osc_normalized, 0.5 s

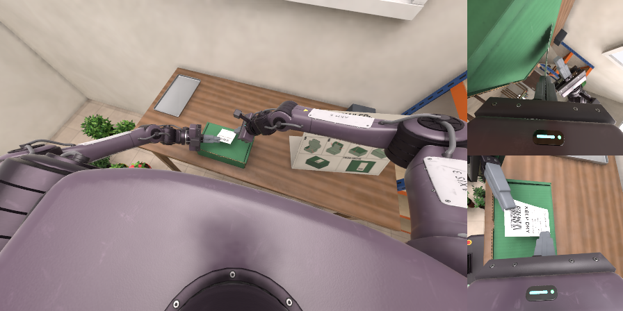R 497 116 954, 22 55 -81, 97 -4 24, 0. L 431 189 952, 32 -92 -22, 54 -2 84, 0. Base. Camera 114 20 1558, 40 12 -91, 28 -96 0

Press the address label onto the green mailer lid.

[0.023, 0.241, -0.199, 0.000, 0.000, 0.000, 1.00, 0.003, 0.000, -0.057, 0.011, 0.298, 0.000, 1.00, 0.000, 0.000, 0.000]
